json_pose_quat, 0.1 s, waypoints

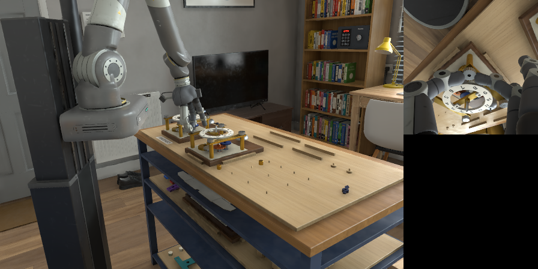R 306 259 112, 14 -4 -99, 23 97 0, 16, tips 0 -23 159, 30 95 177, 0 16 160, -30 95 176. Base. Camera 357 -942 461, -1 95 -30, 100 0 -5
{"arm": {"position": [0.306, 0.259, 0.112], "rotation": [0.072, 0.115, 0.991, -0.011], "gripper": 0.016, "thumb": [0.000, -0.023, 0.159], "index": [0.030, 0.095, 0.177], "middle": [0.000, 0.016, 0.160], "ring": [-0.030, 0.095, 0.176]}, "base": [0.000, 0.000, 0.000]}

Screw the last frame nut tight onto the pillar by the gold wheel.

{"arm": {"position": [0.306, 0.259, 0.111], "rotation": [0.072, 0.150, 0.986, -0.013], "gripper": 0.001, "thumb": [0.000, -0.005, 0.148], "index": [0.030, 0.096, 0.176], "middle": [0.000, -0.010, 0.143], "ring": [-0.030, 0.095, 0.177]}}
